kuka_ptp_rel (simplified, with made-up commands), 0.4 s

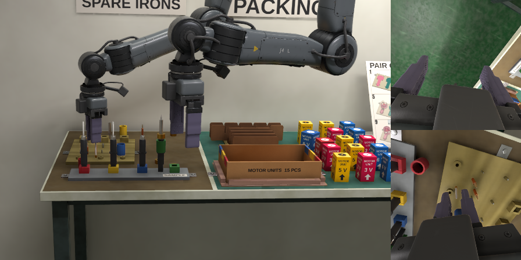R joints 14 -1 -3 63 3 -77 -11, 499 -219 72, 0 0 -100, 21 -98 0, 21. L joints -7 -5 8 110 -18 -102 9, 383 253 205, 0 0 -100, 0 -100 0, 94. Torso joints 648. Base. Camera 736 1310 528, -32 -91 -27, -94 33 3

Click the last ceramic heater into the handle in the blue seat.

R: PTP_REL {A1 1.59, A2 -0.15, A3 0.30, A4 -5.63, A5 -0.25, A6 4.04, A7 0.06}
